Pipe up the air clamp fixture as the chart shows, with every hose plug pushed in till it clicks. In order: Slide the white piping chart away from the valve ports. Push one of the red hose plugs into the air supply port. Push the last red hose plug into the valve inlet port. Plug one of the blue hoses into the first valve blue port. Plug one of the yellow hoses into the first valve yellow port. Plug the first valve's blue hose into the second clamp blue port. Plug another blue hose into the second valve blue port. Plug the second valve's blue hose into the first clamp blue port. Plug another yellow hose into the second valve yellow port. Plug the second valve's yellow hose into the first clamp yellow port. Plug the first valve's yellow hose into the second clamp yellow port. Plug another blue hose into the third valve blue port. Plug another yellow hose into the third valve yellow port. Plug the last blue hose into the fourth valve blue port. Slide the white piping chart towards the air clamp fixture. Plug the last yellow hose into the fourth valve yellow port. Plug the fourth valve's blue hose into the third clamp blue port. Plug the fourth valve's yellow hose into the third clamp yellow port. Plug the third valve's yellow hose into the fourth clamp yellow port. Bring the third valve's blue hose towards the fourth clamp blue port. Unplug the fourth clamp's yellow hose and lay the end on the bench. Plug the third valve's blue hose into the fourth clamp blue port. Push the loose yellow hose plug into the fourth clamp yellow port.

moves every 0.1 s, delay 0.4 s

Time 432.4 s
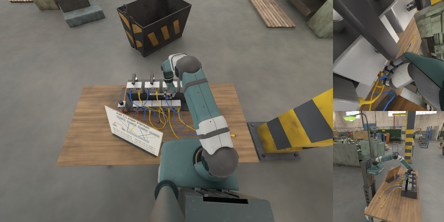C564 R499704382451582470587541472008t514534624i524556626m505557625e520589338 E503563

hold
hold
R499501501504503500500
R498503503507506500500
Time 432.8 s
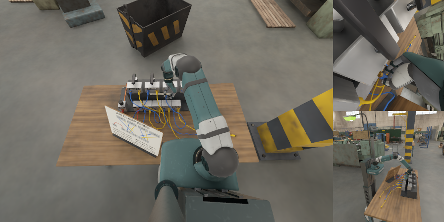C564 R499704382451582470587541472008t514534624i524556626m505557625e520589338 E503563

R498503506509507500500
R498503508508506500500
R499502509505504500500
R500501508
R500500508
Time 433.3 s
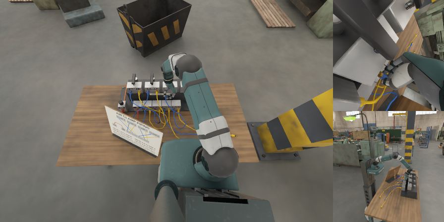C564 R499705383450584478585543471008t514534624i524556626m505557625e520587337 E503563

R500500507
R500499505
hold
hold
